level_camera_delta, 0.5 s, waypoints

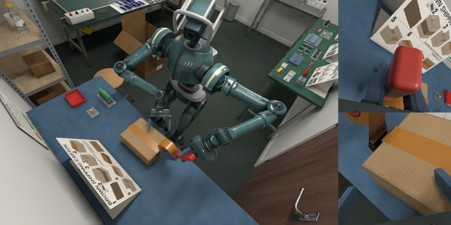R 42 888 484, 5 64 -77, -100 -2 -8, 110. L 150 747 259, -78 57 -27, -62 -59 53, 22. Base. Camera 1019, 9 82 56, 99 -11 0

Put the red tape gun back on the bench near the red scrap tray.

R501426500501500498500 L464405500480500477478 B500500500
